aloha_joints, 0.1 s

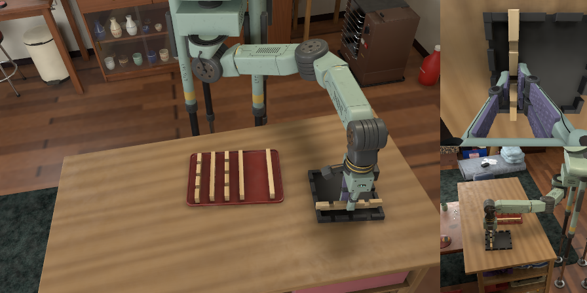R joints -77 105 92 64 76 95 93, 681 445 36, 0 1 -100, -98 -18 0, 11. Torso joints 529. Base. Camera 1330 286 906, -67 -18 -72, -17 98 -8
[-1.342, 1.834, 1.599, 1.111, 1.328, 1.658, 1.618, 0.09, 0.529, 0.000, 0.000, 0.000]

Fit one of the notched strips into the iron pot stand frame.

[-1.345, 1.827, 1.603, 1.119, 1.332, 1.649, 1.614, 0.00, 0.529, 0.000, 0.000, 0.000]
